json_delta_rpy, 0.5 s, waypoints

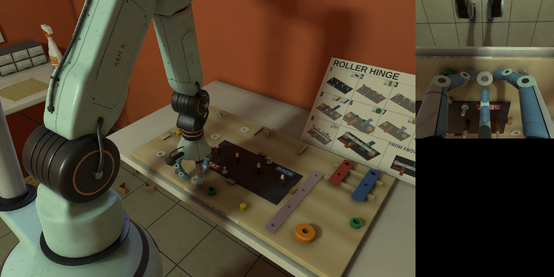R 303 27 37, 0 0 -100, 52 85 0, 40, tips 0 -28 146, 24 14 146, -24 14 146. Base. Camera -188 -453 650, 62 54 -57, 64 -77 -4

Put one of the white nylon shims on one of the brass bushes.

{"arm": {"position": {"x": -0.1, "y": 0.0, "z": 0.1}, "rotation": {"roll": 0.1, "pitch": 0.1, "yaw": 0.1}, "grip": 0.19, "thumb": {"thumb_x": 0.0, "thumb_y": 8.4, "thumb_z": 0.0}, "index": {"index_x": -6.2, "index_y": -3.2, "index_z": 0.1}, "middle": {"middle_x": 6.3, "middle_y": -4.2, "middle_z": 0.1}}, "base": {"forward": -0.2, "left": 0.1, "turn_left": 0.0}}
